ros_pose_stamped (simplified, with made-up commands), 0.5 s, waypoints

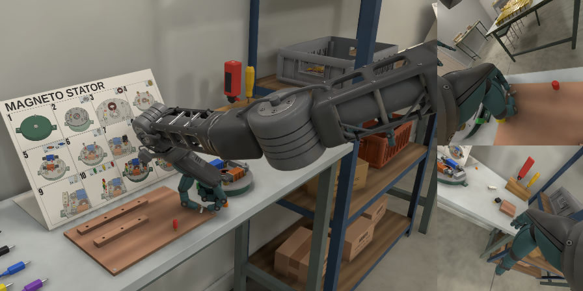R 384 -29 108, 0 0 -100, 100 1 0, 96, tips 15 -12 123, 21 106 124, 4 106 125, -13 107 122. L 497 432 6, 0 0 -100, 75 66 0, 10, tips 18 -29 106, 17 -65 108, 7 -44 74, -10 -40 66. Base. Camera -146 916 529, 70 -58 -41, -63 -77 1
right_pose: {position: {x: 0.3839, y: -0.0292, z: 0.1084}, orientation: {x: -0.704, y: -0.710, z: 0.002, w: 0.001}}
right_gripper: {position: 0.0960}
right_thumb: {thumb_x: 0.0150, thumb_y: -0.0120, thumb_z: 0.1231}
right_index: {index_x: 0.0211, index_y: 0.1057, index_z: 0.1242}
right_middle: {middle_x: 0.0040, middle_y: 0.1063, middle_z: 0.1253}
right_ring: {ring_x: -0.0125, ring_y: 0.1067, ring_z: 0.1216}
left_pose: {position: {x: 0.4975, y: 0.4321, z: 0.0061}, orientation: {x: -0.409, y: -0.912, z: 0.000, w: 0.002}}
left_gripper: {position: 0.0099}
left_thumb: {thumb_x: 0.0175, thumb_y: -0.0294, thumb_z: 0.1065}
left_index: {index_x: 0.0175, index_y: -0.0649, index_z: 0.1080}
left_middle: {middle_x: 0.0066, middle_y: -0.0437, middle_z: 0.0743}
left_ring: {ring_x: -0.0101, ring_y: -0.0404, ring_z: 0.0661}
base: {forward: 0.0000, left: 0.0000, turn_left: 0.000}

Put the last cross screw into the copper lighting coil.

right_pose: {position: {x: 0.3841, y: -0.0291, z: 0.1085}, orientation: {x: -0.704, y: -0.710, z: 0.002, w: 0.001}}
left_pose: {position: {x: 0.4978, y: 0.4318, z: 0.0027}, orientation: {x: -0.411, y: -0.911, z: 0.001, w: 0.000}}
left_gripper: {position: 0.0031}
left_thumb: {thumb_x: 0.0175, thumb_y: -0.0344, thumb_z: 0.1064}
left_index: {index_x: 0.0185, index_y: -0.0598, index_z: 0.1074}
left_middle: {middle_x: 0.0065, middle_y: -0.0438, middle_z: 0.0737}
left_ring: {ring_x: -0.0101, ring_y: -0.0404, ring_z: 0.0662}
